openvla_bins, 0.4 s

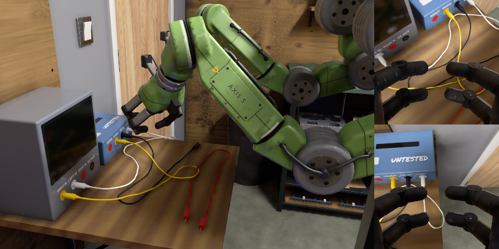R -86 -127 1024, -62 65 44, 26 -36 90, 19, tips 18 -18 131, 18 18 131, -18 18 130, -18 -18 130. L -92 -3 756, -39 54 75, 79 -23 57, 19, tips 18 18 130, 18 -17 131, -18 -18 130, -18 18 131. Base. Camera 1324, 1 -92 -38

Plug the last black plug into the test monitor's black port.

138 60 173 126 139 128 39 128 128 128 128 128 128 128 128 128 128 128 128 165 128 207 136 191 159 39 128 128 128 128 128 128 128 128 128 128 128 128 128 128 128
